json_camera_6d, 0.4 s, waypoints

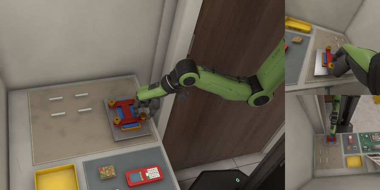R 5 68 1051, -16 78 61, -98 -20 1, 11, tips 17 30 124, 18 68 126, 6 45 64, -10 41 57. Base. Camera 1706, 11 -66 -74
{"arm": {"position": [0.005, 0.068, 1.051], "rotation": [-0.130, 0.597, -0.792, -0.979, -0.204, 0.007], "gripper": 0.011, "thumb": [0.017, 0.030, 0.124], "index": [0.018, 0.068, 0.126], "middle": [0.006, 0.045, 0.064], "ring": [-0.010, 0.041, 0.057]}, "base": [0.000, 0.000, 0.000]}

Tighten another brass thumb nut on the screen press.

{"arm": {"position": [0.004, 0.069, 1.048], "rotation": [0.356, 0.841, -0.407, -0.911, 0.215, -0.352], "gripper": 0.019, "thumb": [0.016, 0.023, 0.124], "index": [0.017, 0.071, 0.125], "middle": [0.006, 0.044, 0.072], "ring": [-0.010, 0.040, 0.063]}, "base": [0.000, 0.000, 0.000]}
